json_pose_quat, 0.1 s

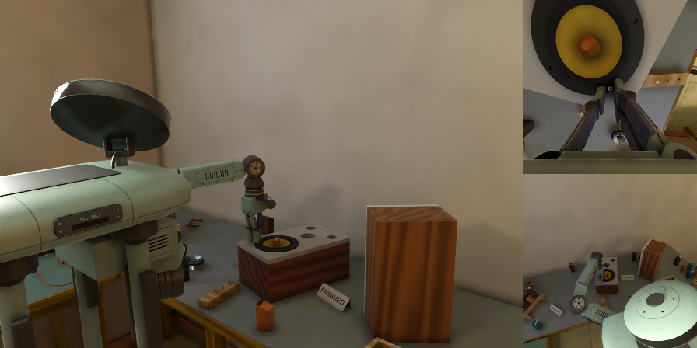R 693 115 173, 0 0 -100, -100 -7 0, 13. Base. Camera -332 -899 701, 71 67 -21, 69 -73 -3
{"arm": {"position": [0.693, 0.115, 0.173], "rotation": [0.001, 0.731, -0.682, -0.002], "gripper": 0.013}, "base": [0.000, 0.000, 0.000]}

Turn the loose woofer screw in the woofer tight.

{"arm": {"position": [0.690, 0.113, 0.173], "rotation": [-0.002, 0.877, -0.480, -0.002]}}
